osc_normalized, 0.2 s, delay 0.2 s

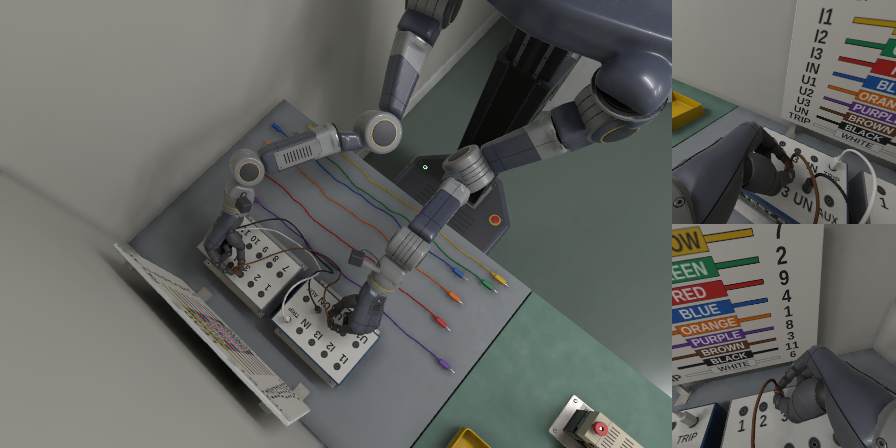R 779 -183 123, 29 62 -73, 90 -43 0, 1, tips 15 35 124, 16 57 124, 7 45 63, -10 43 56, -22 42 51. L 710 60 123, 47 -50 -73, -73 -68 0, 0, tips 15 -37 124, 16 -58 126, 7 -45 62, -10 -43 55, -22 -42 51. Base. Camera 765 182 1082, -22 -26 -94, -68 73 -5

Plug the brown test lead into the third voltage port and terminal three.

[0.001, -0.006, -0.023, 0.000, 0.000, 0.000, 1.00, 0.000, 0.000, 0.000, 0.000, 0.000, 0.000, 0.000, 0.000, 0.000, 0.000, 0.000, 0.000, 0.000, 0.000, 0.000, 0.000, -0.002, -0.021, 0.000, 0.000, 0.000, 1.00, 0.000, 0.000, 0.000, 0.000, 0.000, 0.000, 0.000, 0.000, 0.000, 0.000, 0.000, 0.000, 0.000, 0.000, 0.000, 0.000, 0.000, 0.000]
